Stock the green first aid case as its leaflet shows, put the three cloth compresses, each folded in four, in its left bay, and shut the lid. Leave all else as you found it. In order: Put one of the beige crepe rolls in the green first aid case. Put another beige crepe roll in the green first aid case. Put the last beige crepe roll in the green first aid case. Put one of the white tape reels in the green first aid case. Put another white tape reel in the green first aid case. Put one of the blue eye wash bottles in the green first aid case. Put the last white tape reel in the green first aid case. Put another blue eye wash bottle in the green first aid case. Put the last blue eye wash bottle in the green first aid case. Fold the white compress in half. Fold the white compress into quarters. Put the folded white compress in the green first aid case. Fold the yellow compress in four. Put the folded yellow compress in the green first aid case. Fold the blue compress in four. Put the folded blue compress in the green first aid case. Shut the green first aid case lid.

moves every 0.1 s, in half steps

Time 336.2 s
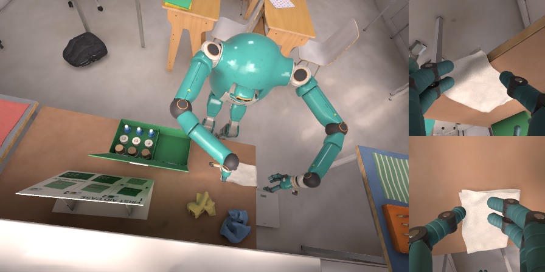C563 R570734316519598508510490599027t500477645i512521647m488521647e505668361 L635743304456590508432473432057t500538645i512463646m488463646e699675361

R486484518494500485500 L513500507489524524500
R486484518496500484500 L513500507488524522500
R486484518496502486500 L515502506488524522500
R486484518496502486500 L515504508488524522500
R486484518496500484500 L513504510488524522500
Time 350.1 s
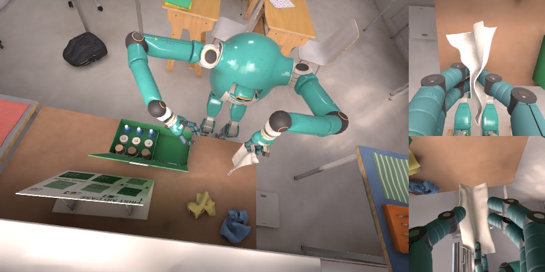C563 R526700345574564481525500597027t500477645i512521647m488521647e454648424 L587682328499600493401500511000t500508647i512495648m488494648e659640346

hold
hold
hold
hold
hold
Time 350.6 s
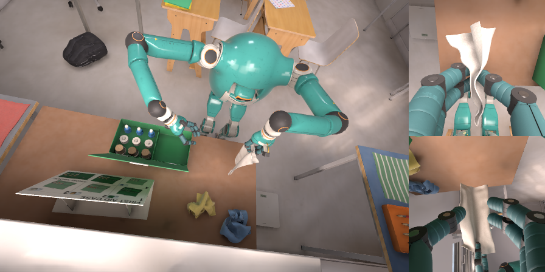C563 R526700345574564481525500597027t500477645i512521647m488521647e454648424 L587682328499600493401500511000t500508647i512495648m488494648e659640346

hold
hold
hold
hold
hold
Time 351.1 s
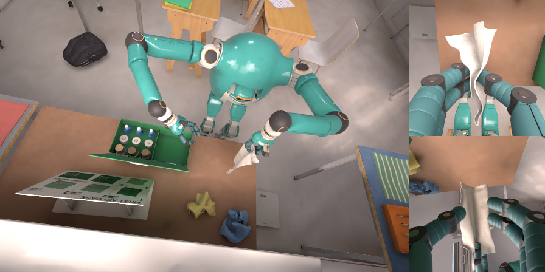C563 R526700345574564481525500597027t500477645i512521647m488521647e454648424 L587682328499600493401500511000t500508647i512495648m488494648e659640346

hold
hold
hold
hold
hold
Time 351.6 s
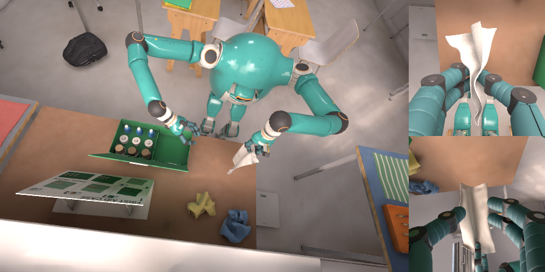C563 R526700345574564481525500597027t500477645i512521647m488521647e454648424 L587682328499600493401500511000t500508647i512495648m488494648e659640346

hold
hold
hold
hold
hold
